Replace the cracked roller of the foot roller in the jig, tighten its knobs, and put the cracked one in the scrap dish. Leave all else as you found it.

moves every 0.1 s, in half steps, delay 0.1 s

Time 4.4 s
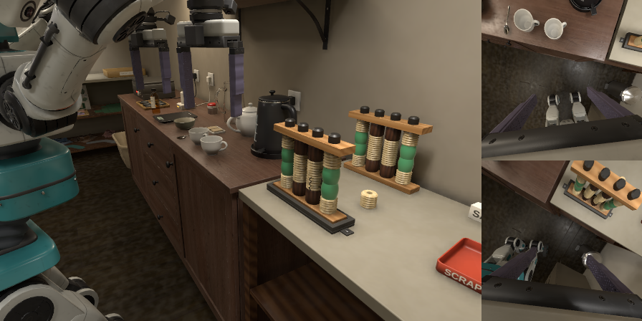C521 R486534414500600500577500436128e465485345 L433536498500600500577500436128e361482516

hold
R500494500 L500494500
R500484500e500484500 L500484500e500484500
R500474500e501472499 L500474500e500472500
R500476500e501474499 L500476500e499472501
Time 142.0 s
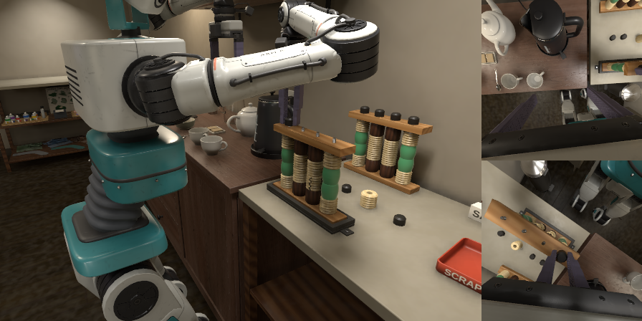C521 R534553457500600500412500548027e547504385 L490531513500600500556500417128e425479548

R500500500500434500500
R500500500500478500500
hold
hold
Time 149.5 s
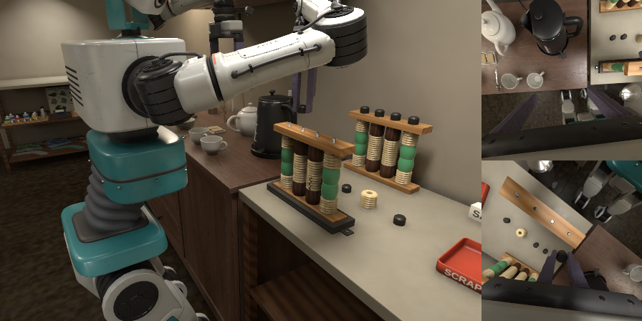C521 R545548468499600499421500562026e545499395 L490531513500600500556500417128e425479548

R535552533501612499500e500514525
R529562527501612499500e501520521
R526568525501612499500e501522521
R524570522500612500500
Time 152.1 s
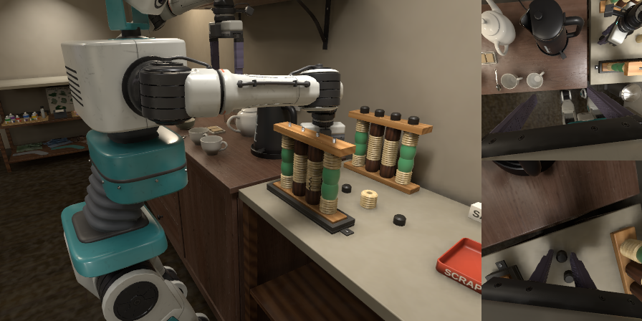C521 R564606486500600500600500504043e542524415 L490531513500600500556500417128e425480548

R500478500
R499458499
R497436494500500500527
R495420486500496500500e507450479
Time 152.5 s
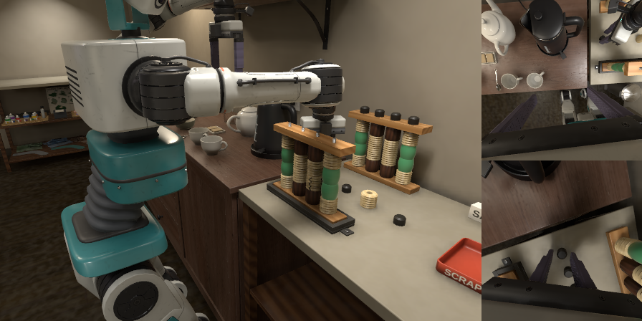C521 R563599486500600500600500504043e543522414 L490531513500600500556500417128e425480548

R492410477500490500500e509446472
R486408466499482501500
R482410459499476501500
R482414456499476501500
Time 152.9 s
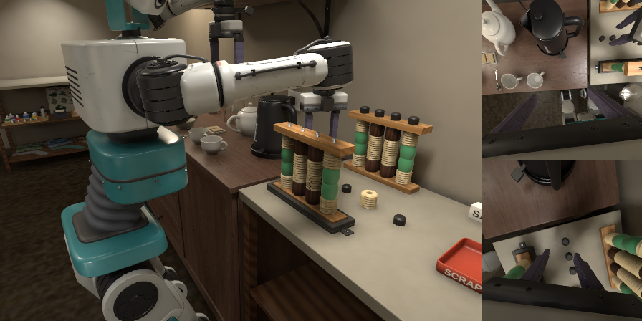C521 R561580480500600500599500514070e545511407 L490531513500600500556500417128e425480548

R481414454500476500500
R480414453500476500500e501458455
R480416453499476501500e496458459
R477424444499474501500
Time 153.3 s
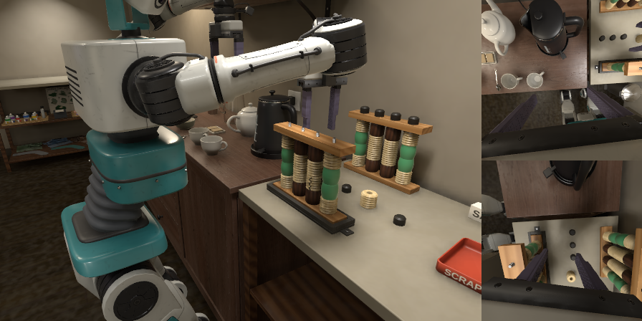C521 R557560469500600501595499532070e546503396 L490531513500600500556500417128e425480548

R473436434499476501500
R467460420499482501500
R463484413499486501500
R466498419
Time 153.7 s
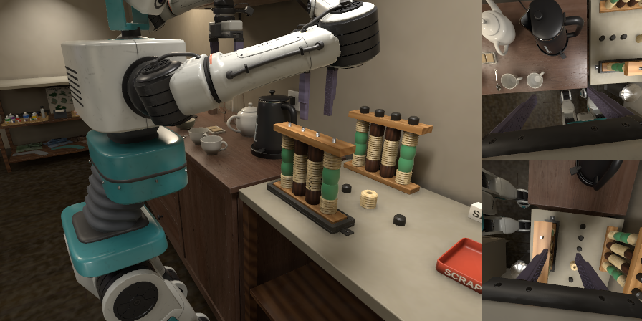C521 R550549454500600501588499547070e546498382 L490531513500600500556500417128e425480548

R470508429e490504432
R478520449
R485528470499500501500
R493534487
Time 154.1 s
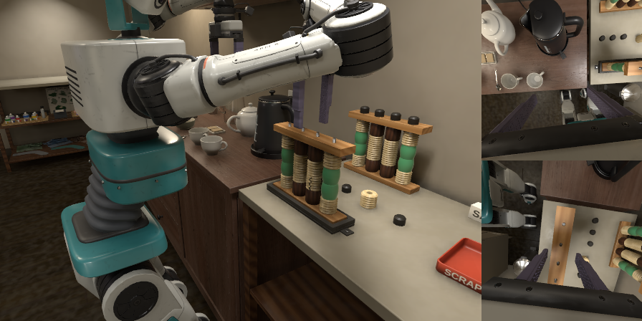C521 R545551440500600501587499549070e544499367 L490531513500600500556500417128e425480548

R499536496
R501532499
R500524500500500500460
R500512500500500500460
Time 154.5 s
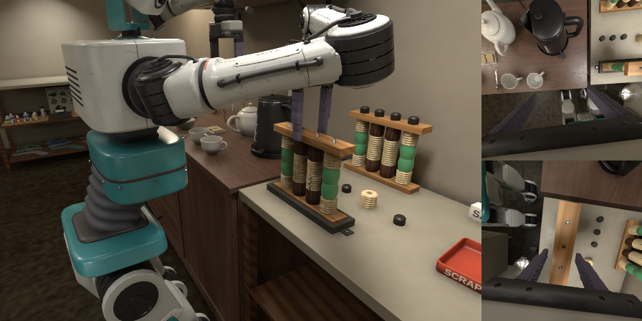C521 R544558439500600500587500549070e544503365 L490531513500600500556500417128e425480548

R500504500500500500460
hold
R500500500500500500460
R500500500500500500460
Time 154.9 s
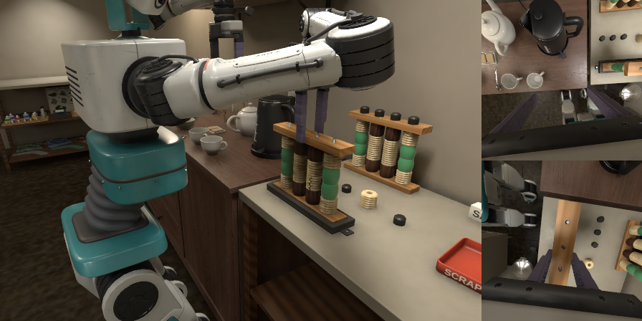C521 R544559439500600500587500549048e544504365 L490531513500600500556500417128e425480548

R500498500500500500490
R500498500500500500490
R500500500500500500490
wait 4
R500488500
R500476500
R499464501
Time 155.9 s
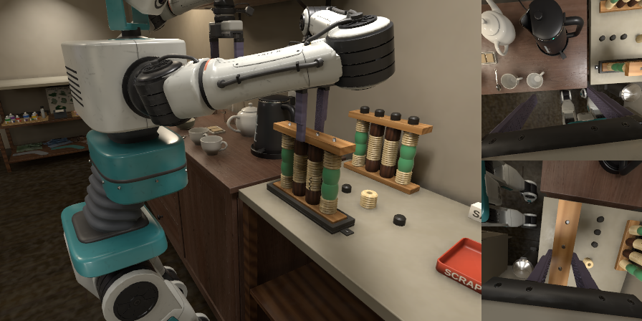C521 R544558439500600500587500549047e544503365 L490531513500600500556500417128e425480548

R499458501
R500456497
R503458492
R512470475
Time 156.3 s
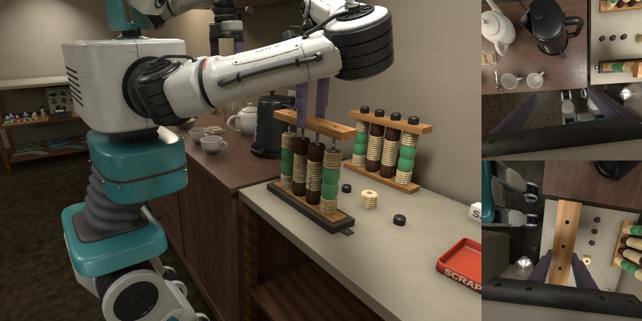C521 R544549438500600500587500549047e544500366 L490531513500600500556500417128e425480548

R523484455e488500462
R534494431e481508440
R540498414
R543500406
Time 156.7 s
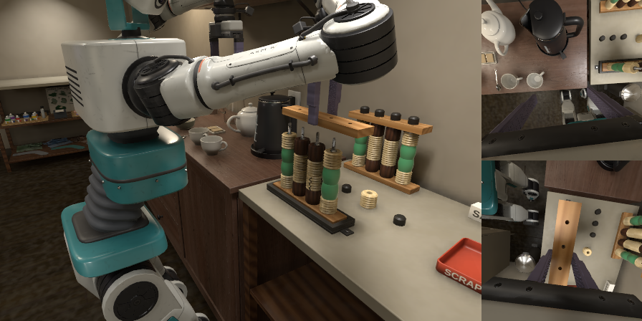C521 R550545427500600501587500550047e541500358 L490531513500600500556500417128e425480548

R547500405
R547498405
R545498406
R544498405
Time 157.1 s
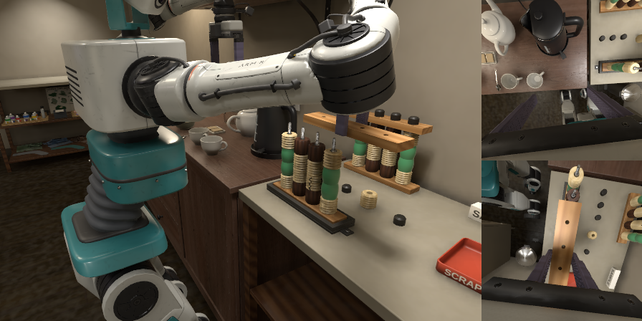C521 R560545406500600501587500550047e535507343 L490531513500600500556500417128e425480548

R544498405
R544506407
R541518416
R534546431
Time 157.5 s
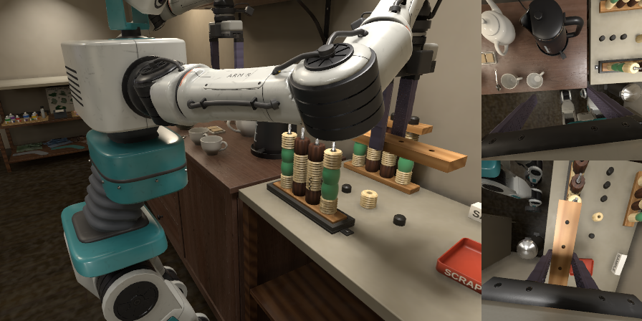C521 R570547385500600501587500549047e528511333 L490531513500600500556500417128e425480548

R525572451
R518590466
R513598476
R510600479
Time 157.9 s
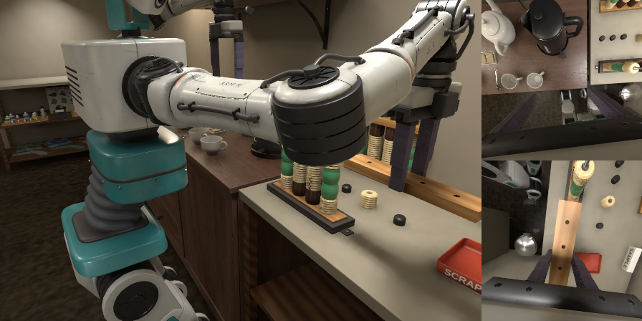C521 R576563375500600500587500549047e523516327 L490531513500600500556500417128e425480548

R509600480
R507600482
R507600482
R506594486
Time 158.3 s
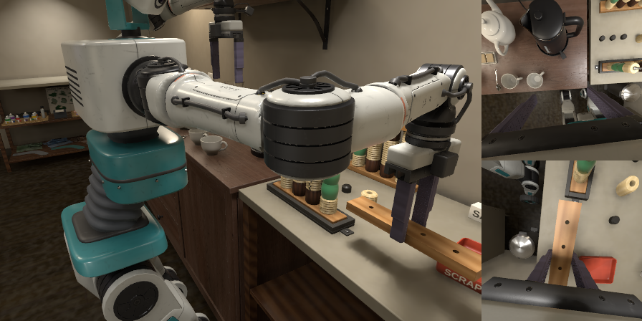C521 R577586370500600500587500549047e519519324 L490531513500600500556500417128e425480548

R503584494
R500562500
R500542500
R500526500
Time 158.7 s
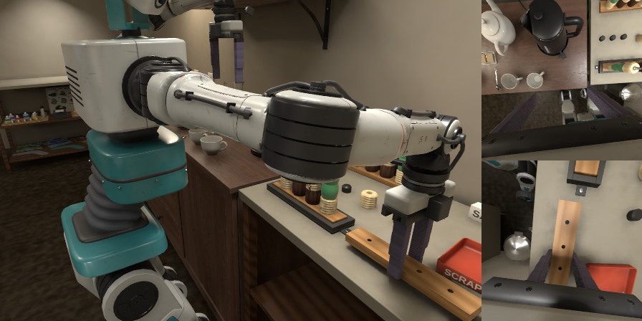C521 R578603369500600500587500549047e519520324 L490531513500600500556500417128e425480548

R500516500
R500508500
hold
hold
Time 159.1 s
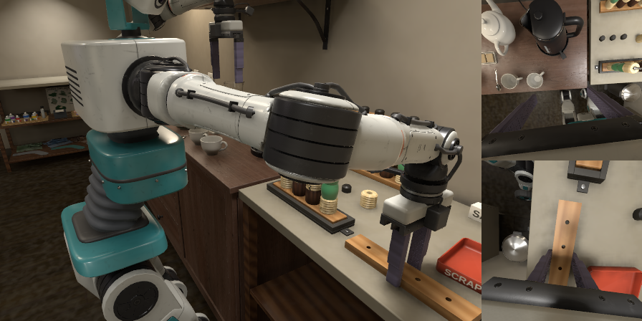C521 R578606369500600500587500549047e520521325 L490531513500600500556500417128e425480548

R500500500500500500518
hold
hold
hold
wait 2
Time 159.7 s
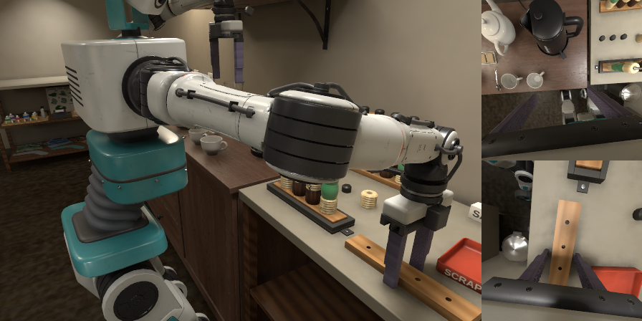C521 R578606369500600500587500549065e520521325 L490531513500600500556500417128e425480548

R500498500
R500490500
R499476501
R499456504
R497436508500502500500
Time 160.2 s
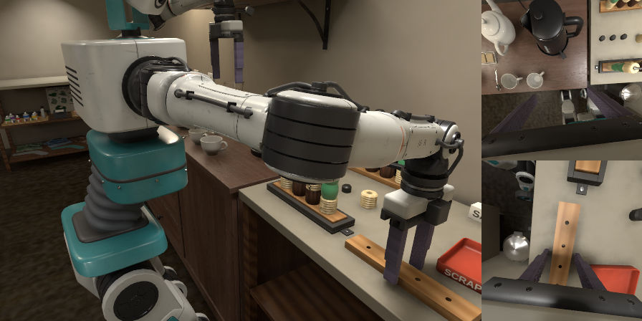C521 R578603369500600500587500549065e520520324 L490531513500600500556500417128e425480548

R493420518500504500500
R485412528499504501500
R481412541499508501500
R478416549500510500500
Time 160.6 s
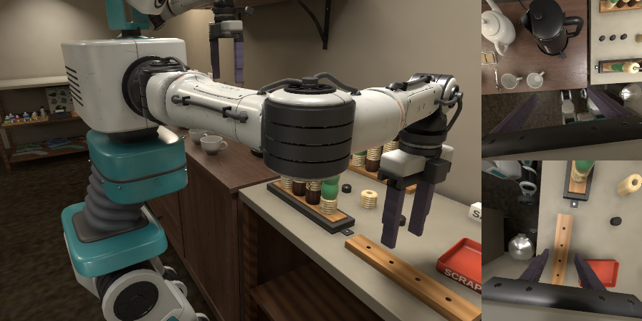C521 R576585374500600500588500547065e519519324 L490531513500600500556500417128e425480548

R476418553500510500500
R475418555500512503500
R475420555500512503500
R474422556500510500500
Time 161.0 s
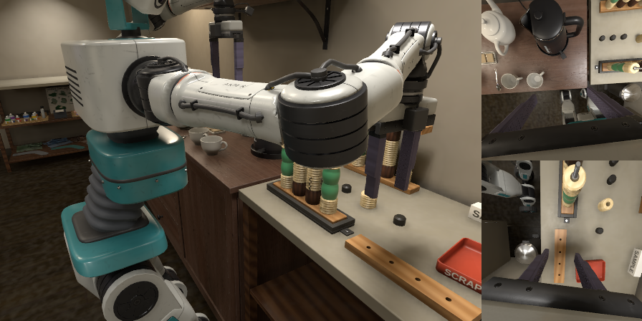C521 R570566386500600500592500539065e524517328 L490531513500600500556500417128e425480548

R472424560500510500500e532476536
R471432565501512501500e533472540
R466452574501512501500e536474549
R460472583499510501500e537474556
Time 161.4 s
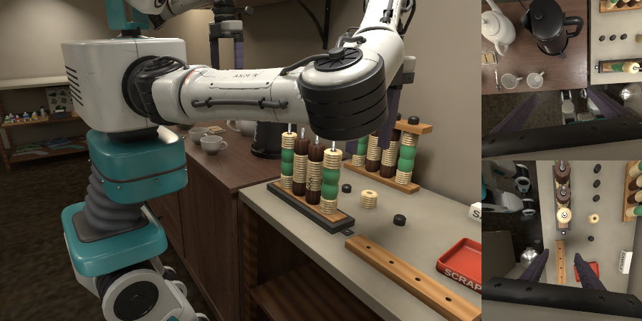C521 R564550400500600500595499531065e531513336 L490531513500600500556500417128e425479548

R459488590499508501500
R456500593501506501500
R457504591
R462506584
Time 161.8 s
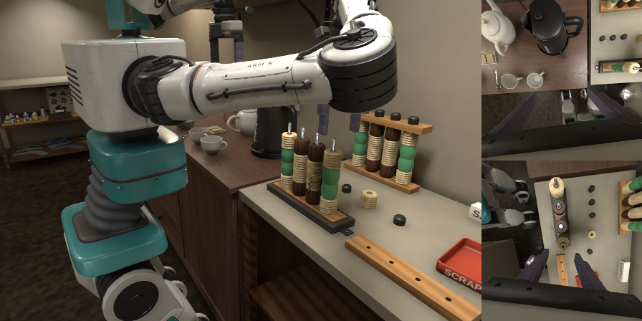C521 R554548419500600499597500525065e539508349 L490531513500600500556500417128e425479548

R468516567
R477528548
R488548525
R497566508e500520492
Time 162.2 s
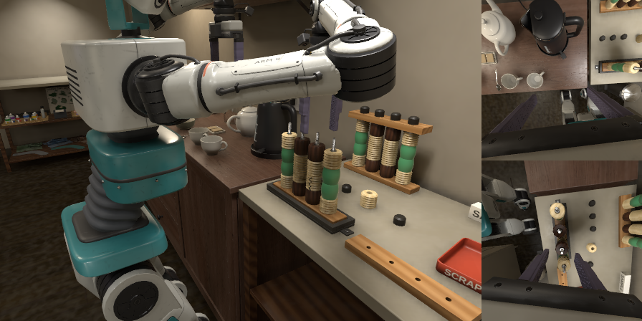C521 R548553433500600499597500525065e544507361 L490531513500600500556500417128e425479548

R500576500e497520486
R500576500e499526487
R500574500
R500570500
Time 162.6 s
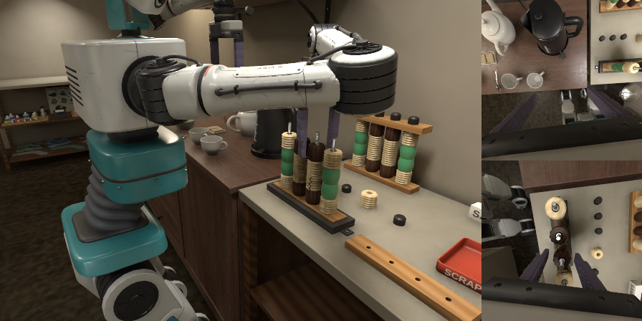C521 R548569433499600500597501525065e544512359 L490531513500600500556500417128e425479548

R500558500
R500546500
R500534500
R500524500500500500460
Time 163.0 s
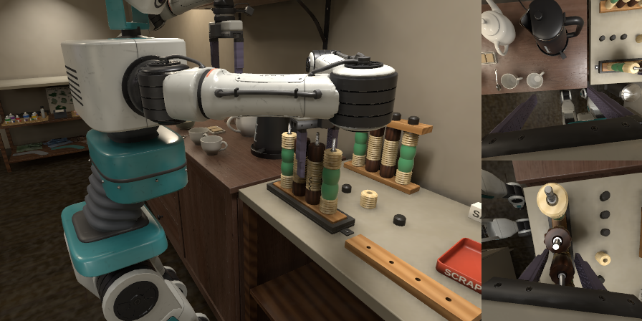C521 R548582433499600500597501526065e544517358 L490531513500600500556500417128e425479548

R500512500500500500460
R500502500500500500460
hold
hold
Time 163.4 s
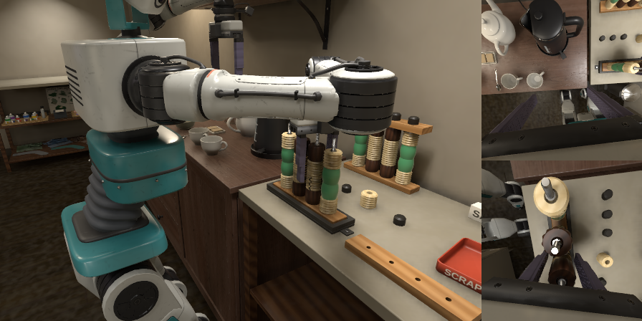C521 R548584433499600500597501526055e544518358 L490531513500600500556500417128e425479548

R500500500500500500460
R500500500500500500490
R500500500500500500490
R500500500500500500490
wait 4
R500490500
R500476500
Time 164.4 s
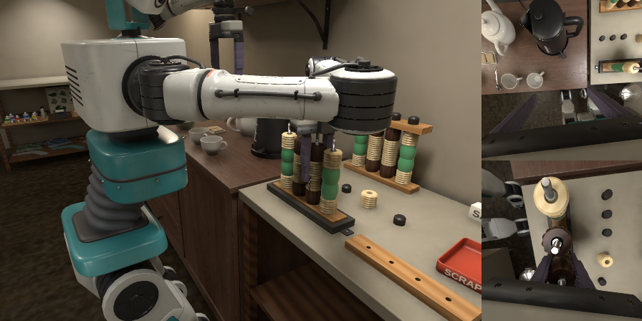C521 R548584433500600500597500526040e544518358 L490531513500600500556500417128e425479548

R500454500
R500436500
R500428500
R500424500e500468506
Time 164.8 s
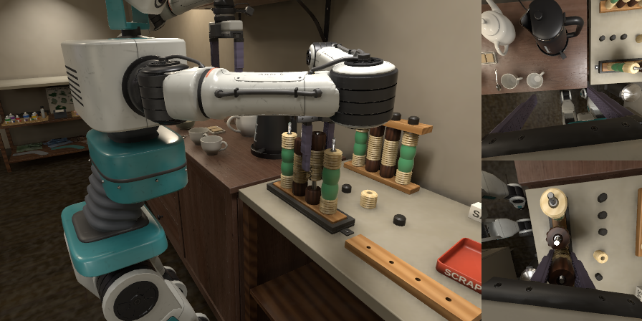C521 R548575433500600500597500525040e544516358 L490531513500600500556500417128e425479548

R500422500e500466508
R500422500e500468511
R500424500e500468514
R500426500e497462511
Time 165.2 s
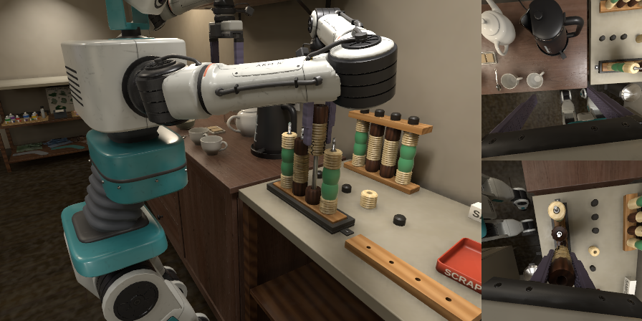C521 R548557433500600500597500526040e544509360 L490531513500600500556500417128e425480548

R503432497e493458504
R509444492500502500500e490458501
R523466478500508500500e488472484
R540486461500516500500e488492473
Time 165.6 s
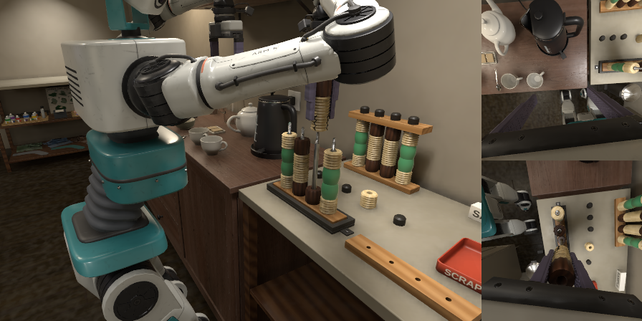C521 R549543432500600500597501525040e542500362 L490531513500600500556500417128e425480548

R558496444500528500500e488508464
R568498435499534499500e487512460
R573498429499536499500
R573500429499538499500
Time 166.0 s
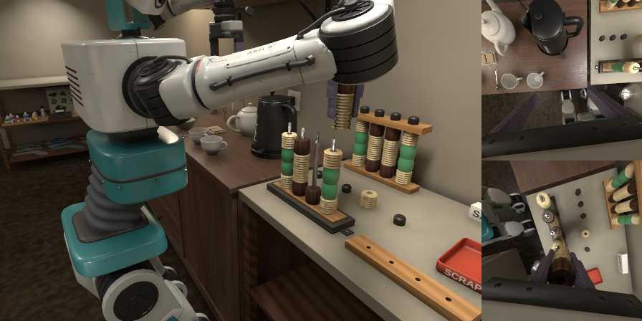C521 R560541421499600500600501506040e540500354 L490531513500600500556500417128e425480548

R572510428499538499500
R572522431499538499500
R568538435499536499500
R562552440500536497500
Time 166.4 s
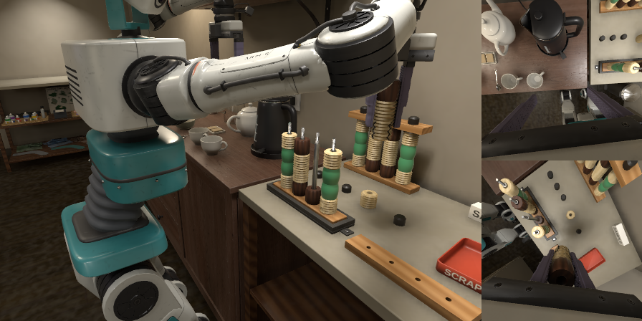C521 R577543405499600500597501477040e538504348 L490531513500600500556500417128e425479548

R559560443500538497500e492518480
R559562443499538499500e493512487
R559562443499536499500
R558560444501536499500
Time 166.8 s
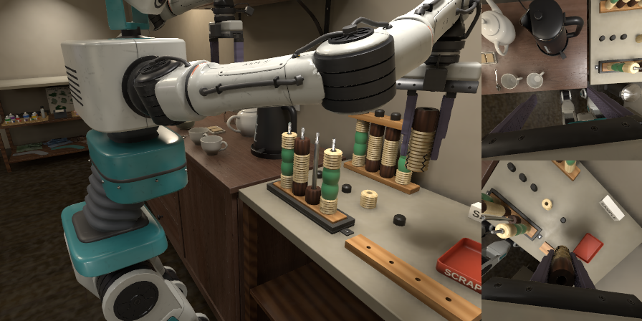C521 R590556392499600500587500451040e536508344 L490531513500600500556500417128e425480548

R558562444501538499500
R558562444499538499500
R557564447499536499500
R552568453499534499500
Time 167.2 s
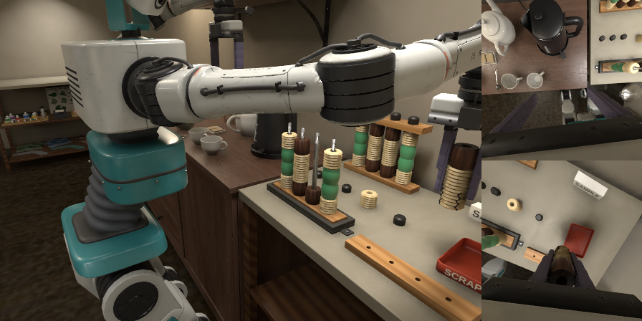C521 R603570379499600500569501428040e537512345 L490531513500600500556500417128e425480548

R536570465499528499500
R523566481500520497500
R510548493500512497500
R503528500
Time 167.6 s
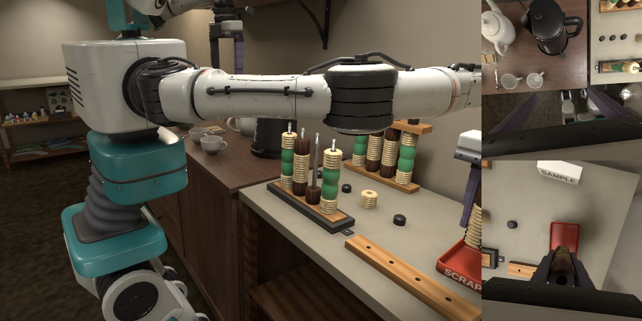C521 R612585371499600500552500415040e540517349 L490531513500600500556500417128e425480548

R501512501
hold
hold
hold
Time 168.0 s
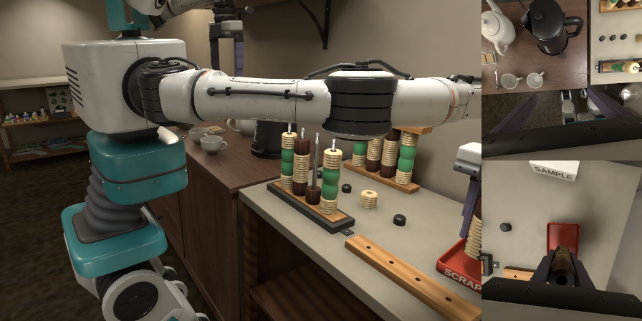C521 R612589371500600500550500414040e540518349 L490531513500600500556500417128e425480548

R499506501
R497514500
R497526500
R497534500
R497534500
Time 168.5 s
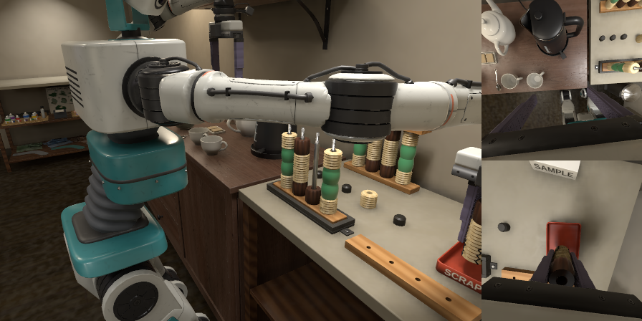C521 R612592371500600500550500414040e540519349 L490531513500600500556500417128e425480548

R500526500
R500518500
R501512501
R500506500
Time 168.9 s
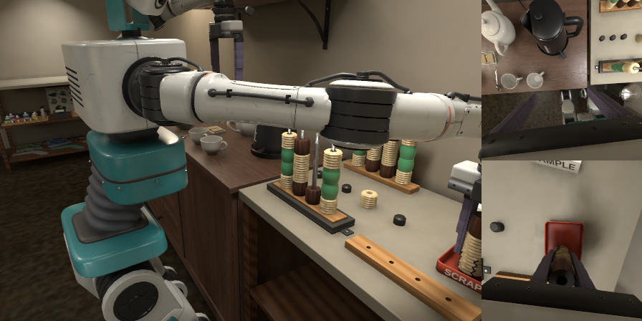C521 R611598371500600500550500414040e540521349 L490531513500600500556500417128e425480548

hold
hold
R500500500500500500514
hold
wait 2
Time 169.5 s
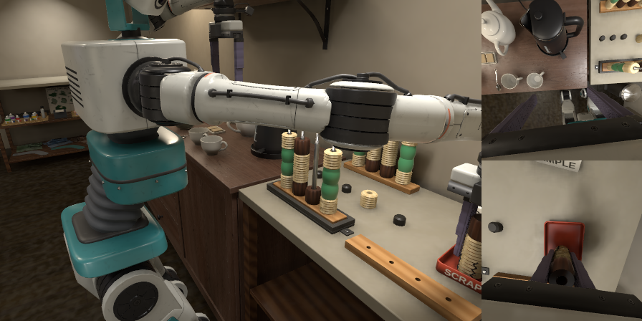C521 R611599371500600500550500414040e540522350 L490531513500600500556500417128e425480548

hold
hold
R500496500
R500492500
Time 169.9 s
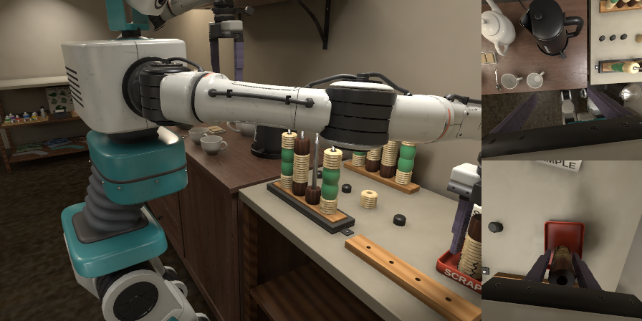C521 R611599371500600500551500414054e540522350 L490531513500600500556500417128e425480548

R500484500
R500474500
R500474500
R500480500
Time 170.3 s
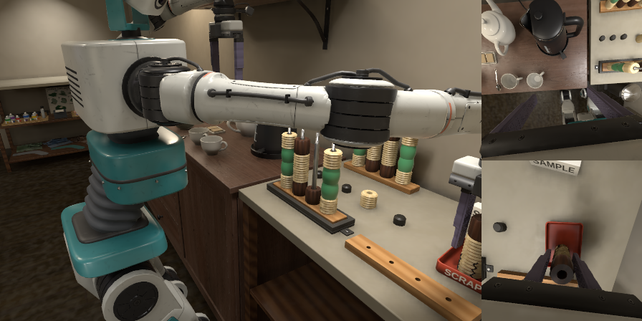C521 R612595371500600500550500414054e540521349 L490531513500600500556500417128e425480548

R500488500500500500460
R500496500500500500460
R500500500500500500460
hold
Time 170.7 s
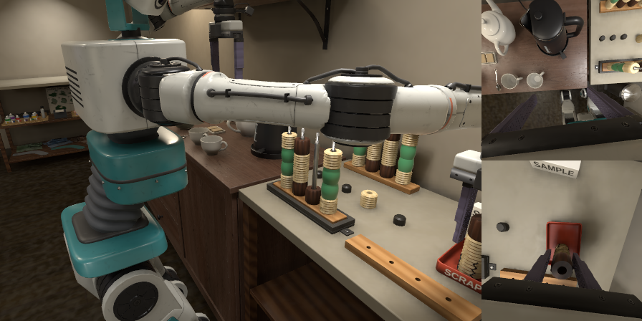C521 R611593371500600500550500414049e540520349 L490531513500600500556500417128e425480548

R500500500500500500460
hold
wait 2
R500490500
R500478500
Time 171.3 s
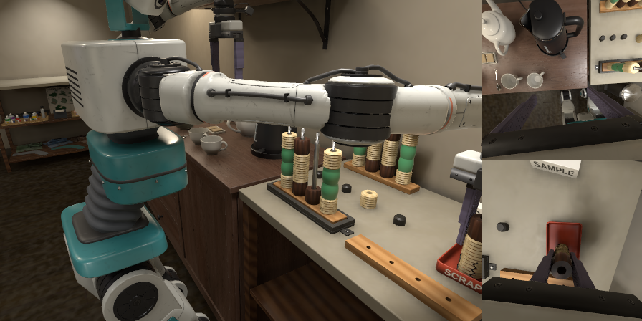C521 R611593371500600500551500414040e540520349 L490531513500600500556500417128e425480548

R497462506
R494452517500502500500e501478501
R487462538499518501500
R479480559501538501500
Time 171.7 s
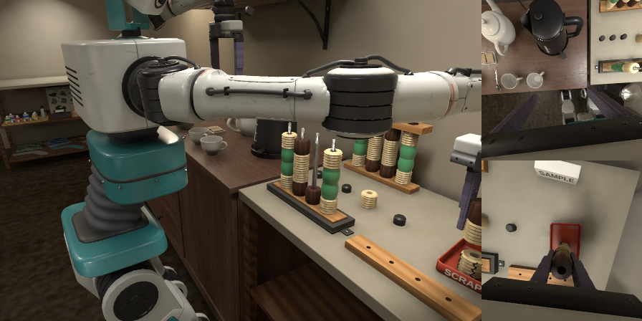C521 R611584374500600500548500412040e539517348 L490531513500600500556500417128e425480548

R472494577501560501500
R467498590500576500500
R467502596500584500500
R467504596501586501500e514496529
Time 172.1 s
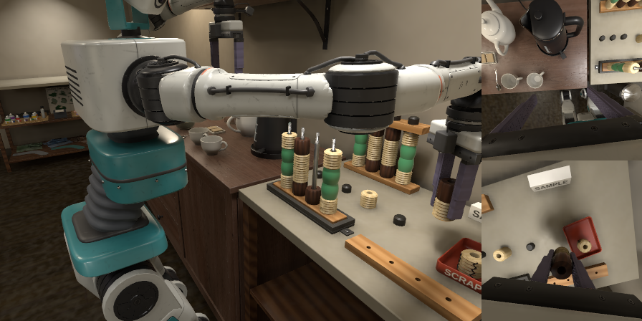C521 R604583392500600499502499400040e540516350 L490531513500600500556500417128e425480548

R466506594501588501500e514490534
R466508594500588500500
R466510594500586500500
R467510593501582499500
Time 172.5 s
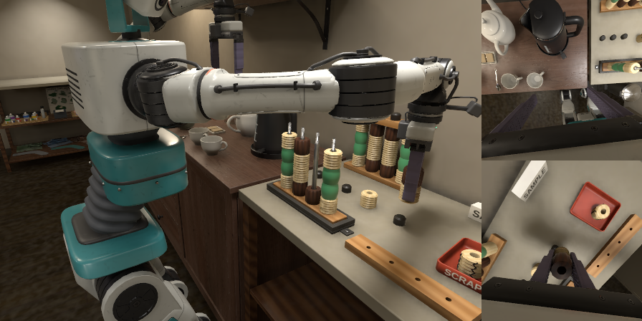C521 R596584413500600499440499420040e544515358 L490531513500600500556500417128e425480548

R472514580501568499500
R476512565501550501500
R484508546501528501500
R491506528
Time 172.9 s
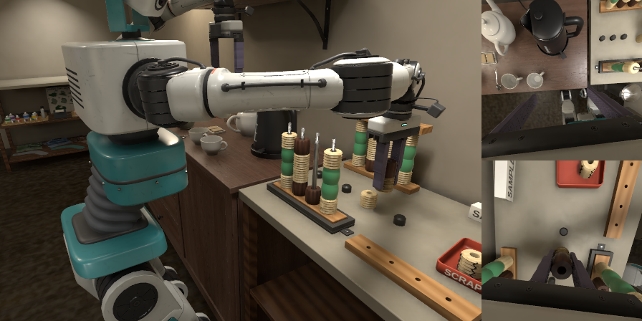C521 R590587429499600499411499455040e547516368 L490531513500600500556500417128e425480548

R496502513
hold
hold
hold
R496502507
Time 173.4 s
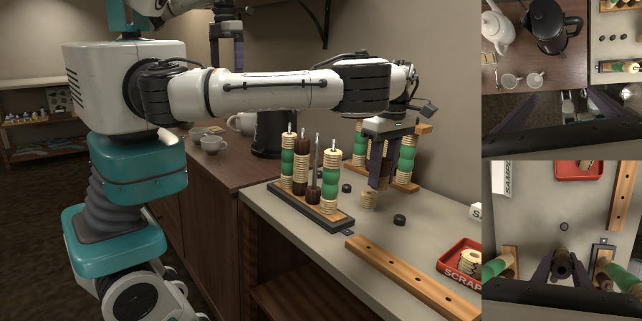C521 R590588432500600500410500456040e547516370 L490531513500600500556500417128e425480548

R491504517
R488510525
R487514527e501496513
R491516517
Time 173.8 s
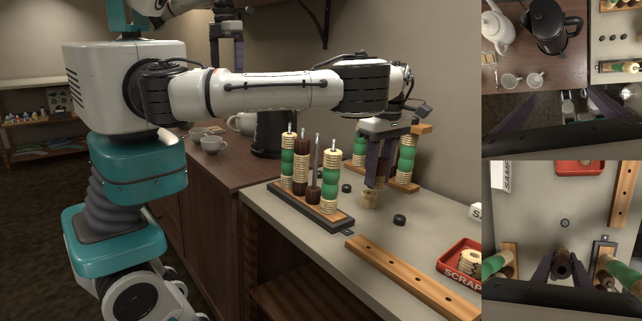C521 R588589435500600500410500456040e547517372 L490531513500600500556500417128e425480548

R496518507
R499520501
R500514500
R500508500
